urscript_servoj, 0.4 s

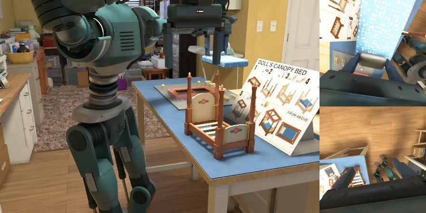R joints 116 60 -95 92 -76 107 -101, 456 -346 360, 0 0 -100, -72 -70 0, 110. L joints 86 57 -63 118 99 -113 15, 380 245 307, 0 2 -100, -73 -68 -1, 71. Torso joints 489. Base. Camera 643 -987 462, -37 88 -30, 92 39 -1
servoj([2.0227, 1.0470, -1.6651, 1.6044, -1.3305, 1.8597, -1.7584]) # right
rq_move(0) # right
servoj([1.5033, 0.9902, -1.1032, 2.0571, 1.7341, -1.9658, 0.2690]) # left
rq_move(90) # left
set_torso([0.489])
set_base([0.000, 0.000, 0.0000])

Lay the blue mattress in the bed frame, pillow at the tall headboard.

servoj([2.0090, 1.0475, -1.6450, 1.6048, -1.3362, 1.8668, -1.7563]) # right
servoj([1.7244, 0.7168, -1.3784, 1.9632, 1.7919, -1.8020, 0.4713]) # left
rq_move(113) # left
set_base([0.000, 0.000, -0.0002])
